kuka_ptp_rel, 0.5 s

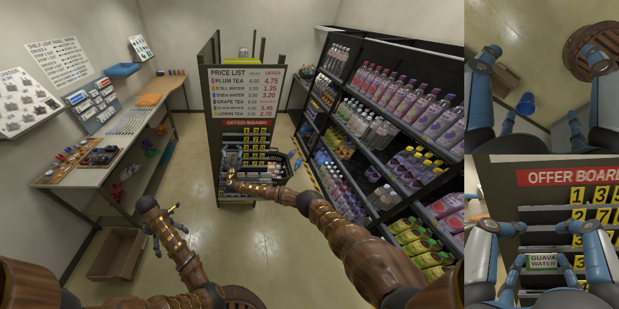R joints 18 52 -101 68 -49 -64 -107, 923 0 256, 100 0 6, 4 -69 -73, 92, tips 0 -53 177, 51 0 177, 5 59 179, -62 -5 179. L joints 101 -25 -65 121 -24 -108 44, 445 355 98, 0 0 -100, 0 -100 0, 195, tips 0 110 179, 110 0 179, 0 -110 179, -110 0 179. Torso joints 544. Base. Head 0 43. Camera 120 0 973, 73 0 -68, 0 -100 0

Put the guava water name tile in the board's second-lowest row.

R: PTP_REL {A1 -0.76, A2 -0.47, A3 -0.04, A4 -1.65, A5 -0.67, A6 0.18, A7 1.26}
R: GRIP(77.1)
R: SET_thumb({thumb_x 0.0, thumb_y -1.0, thumb_z 0.0})
R: SET_index({index_x 1.1, index_y 0.0, index_z -0.4})
R: SET_middle({middle_x 1.0, middle_y 0.9, middle_z 0.0})
